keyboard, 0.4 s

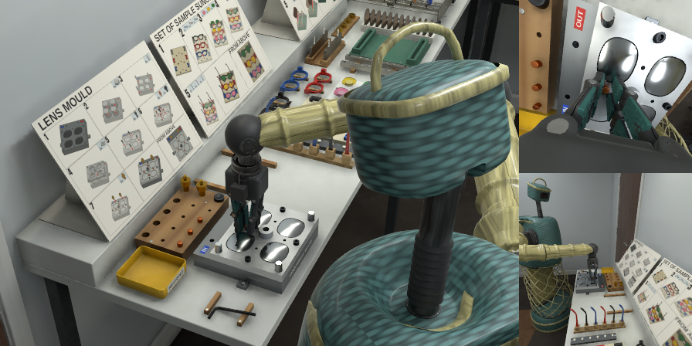R -32 1041 1243, 0 100 0, 91 0 -41, 16. Base. Camera 1115, 0 59 81, 100 1 0

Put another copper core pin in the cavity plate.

> a28 r23 w14
